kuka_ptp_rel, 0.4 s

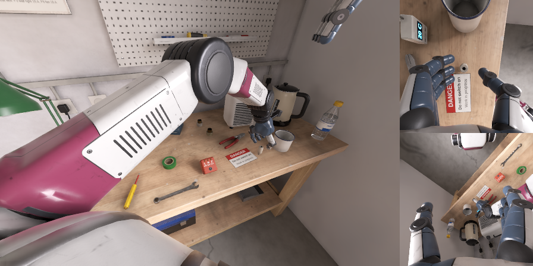R joints 148 18 76 70 137 111 144, 453 -99 1378, 0 0 -100, 0 100 0, 126, tips 0 -75 145, 23 74 147, 0 74 147, -23 74 147. L joints 118 -15 14 55 4 -39 60, 707 -25 965, 27 -26 -93, -71 -71 0, 45, tips 0 32 145, 23 -30 147, 0 -30 147, -23 -30 147. Torso joints 225. Camera 144 36 1382, 73 33 -60, 41 -91 0

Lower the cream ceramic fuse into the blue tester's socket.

R: PTP_REL {A1 0.03, A2 0.04, A3 0.01, A4 0.07, A5 0.01, A6 -0.01, A7 0.03}
L: PTP_REL {A1 -3.62, A2 -0.19, A3 -0.73, A4 -1.40, A5 -0.18, A6 2.04, A7 -0.59}
L: GRIP(36.2)
L: SET_thumb({thumb_x 0.0, thumb_y -4.4, thumb_z -0.9})
L: SET_index({index_x 0.0, index_y 2.1, index_z -0.4})
L: SET_middle({middle_x 0.0, middle_y 2.1, middle_z -0.4})
L: SET_ring({ring_x 0.0, ring_y 2.1, ring_z -0.4})
